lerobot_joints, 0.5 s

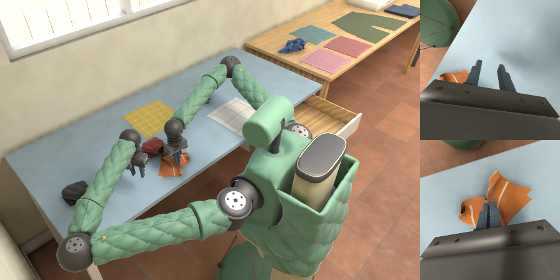R joints 106 23 -99 124 -80 80 -72, 529 74 850, 0 -1 -100, 14 99 -1, 3. L joints 104 65 -92 130 101 -94 -2, 574 281 901, -1 -1 -100, 93 38 -1, 36. Torso joints 461. Base. Camera -353 895 2031, 48 -58 -66, -78 -63 -1
{"right_j1.pos": 105.6, "right_j2.pos": 22.9, "right_j3.pos": -98.7, "right_j4.pos": 124.4, "right_j5.pos": -79.8, "right_j6.pos": 80.4, "right_j7.pos": -72.5, "right_grip.pos": 3, "left_j1.pos": 104.0, "left_j2.pos": 64.9, "left_j3.pos": -92.4, "left_j4.pos": 129.9, "left_j5.pos": 101.3, "left_j6.pos": -93.7, "left_j7.pos": -2.4, "left_grip.pos": 33, "t1.pos": 460.5, "forward.pos": 0.0, "left.pos": 0.0, "turn_left.pos": 0.0}

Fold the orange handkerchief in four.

{"right_j1.pos": 104.1, "right_j2.pos": 22.4, "right_j3.pos": -100.3, "right_j4.pos": 123.9, "right_j5.pos": -82.2, "right_j6.pos": 79.3, "right_j7.pos": -72.5, "right_grip.pos": 5, "left_j1.pos": 104.1, "left_j2.pos": 64.9, "left_j3.pos": -92.4, "left_j4.pos": 130.0, "left_j5.pos": 101.3, "left_j6.pos": -93.7, "left_j7.pos": -2.3, "left_grip.pos": 33, "t1.pos": 459.9, "forward.pos": 0.0, "left.pos": 0.1, "turn_left.pos": 0.0}
